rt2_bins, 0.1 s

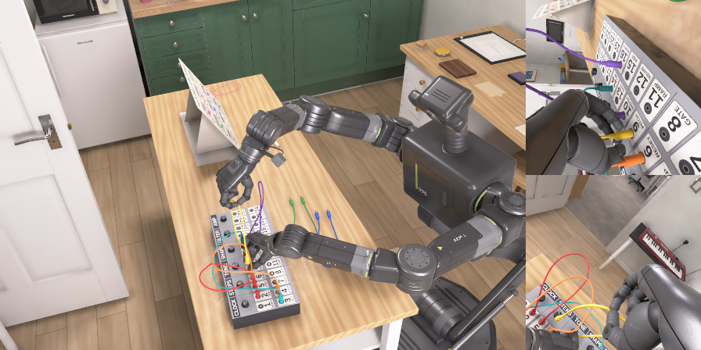R 684 -132 322, 0 0 -100, 100 -1 0, 0, tips 18 40 106, 19 52 108, 7 45 62, -10 43 56, -22 42 51. L 666 -135 84, 58 -16 -80, 27 96 0, 15, tips 14 -33 124, 24 -64 125, 6 -61 124, -10 -41 61, -21 -39 57. Base. Camera 1051 780 1213, -34 -70 -63, -87 49 -6

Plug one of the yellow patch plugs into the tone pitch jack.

0 128 128 128 128 128 128 254 128 128 128 128 128 128 128 128 128 128 128 128 128 128 128 125 129 132 128 128 128 179 128 128 128 128 128 128 128 127 128 128 128 128 128 128 128 128 128 128
